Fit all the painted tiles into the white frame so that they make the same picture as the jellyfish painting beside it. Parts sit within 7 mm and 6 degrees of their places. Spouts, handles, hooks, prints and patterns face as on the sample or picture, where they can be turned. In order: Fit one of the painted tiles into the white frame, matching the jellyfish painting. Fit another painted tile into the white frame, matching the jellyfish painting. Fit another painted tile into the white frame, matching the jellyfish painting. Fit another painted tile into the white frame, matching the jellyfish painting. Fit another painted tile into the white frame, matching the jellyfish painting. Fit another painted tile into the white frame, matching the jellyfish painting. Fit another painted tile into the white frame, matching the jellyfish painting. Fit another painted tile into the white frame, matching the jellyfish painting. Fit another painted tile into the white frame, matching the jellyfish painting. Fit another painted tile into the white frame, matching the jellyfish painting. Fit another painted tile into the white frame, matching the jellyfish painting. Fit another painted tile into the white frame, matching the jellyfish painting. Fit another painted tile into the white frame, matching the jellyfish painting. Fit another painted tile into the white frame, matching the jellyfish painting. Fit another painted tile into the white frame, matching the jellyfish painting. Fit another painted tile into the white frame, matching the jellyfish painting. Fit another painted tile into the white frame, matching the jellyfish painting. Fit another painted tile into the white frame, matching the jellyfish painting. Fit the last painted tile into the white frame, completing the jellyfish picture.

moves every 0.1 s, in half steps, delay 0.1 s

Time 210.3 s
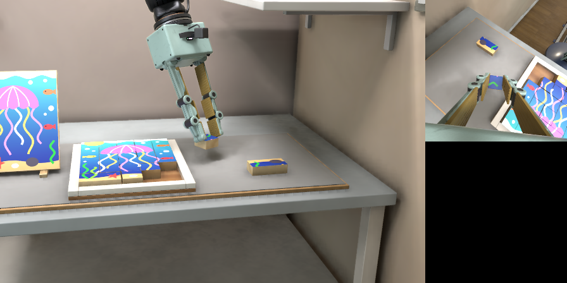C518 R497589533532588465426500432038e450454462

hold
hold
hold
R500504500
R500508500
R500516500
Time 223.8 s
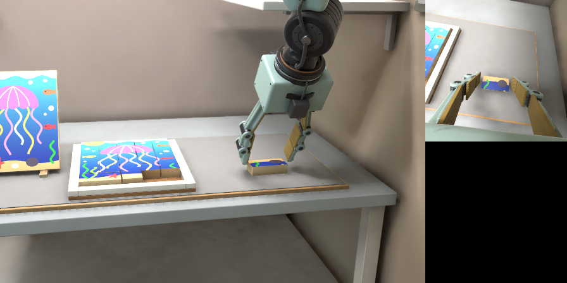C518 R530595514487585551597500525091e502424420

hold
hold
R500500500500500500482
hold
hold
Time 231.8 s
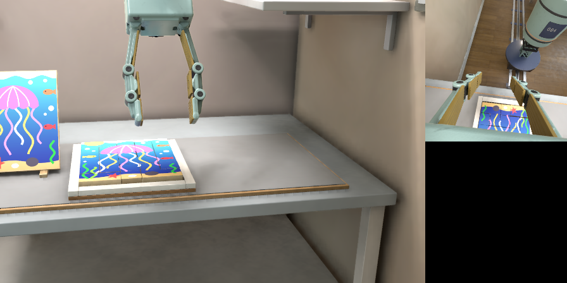C518 R479562472511585448402500478085e449409433

hold
hold
hold
hold
hold
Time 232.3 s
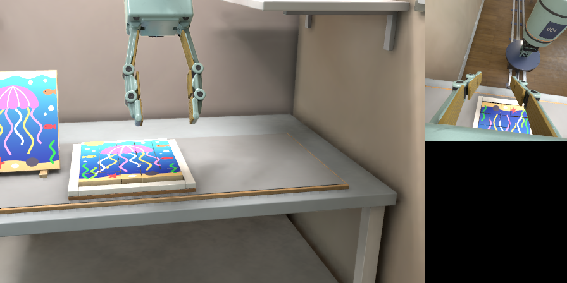C518 R479562472511585448402500478085e449409433

done
